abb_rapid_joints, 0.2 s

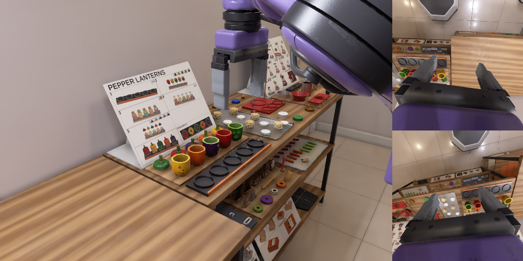R joints 152 56 59 121 -14 -115 95, 371 -206 1158, 0 0 -100, 0 100 0, 94. L joints 162 61 44 120 -16 -115 78, 383 259 1152, 0 0 -100, 13 99 0, 94. Torso joints 758. Base. Camera 80 747 1341, 59 -69 -42, -77 -64 -2
T_ROB_R: MoveAbsJ [151.6,56.2,58.5,121.4,-14.1,-114.7,95.0], vmax, fine, tool0;
T_ROB_R: g_MoveTo 94.0;
T_ROB_L: MoveAbsJ [161.6,60.6,44.4,120.0,-15.8,-115.4,78.2], vmax, fine, tool0;
T_ROB_L: g_MoveTo 94.0;
Set_torso [757.9];
Set_base [0.0,0.0,0.0];

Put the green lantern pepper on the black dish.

T_ROB_R: MoveAbsJ [150.6,55.6,58.4,120.2,-14.7,-114.5,94.2], vmax, fine, tool0;
T_ROB_L: MoveAbsJ [160.4,59.6,44.7,118.8,-16.2,-114.8,77.3], vmax, fine, tool0;
Set_base [12.2,0.0,-0.5];
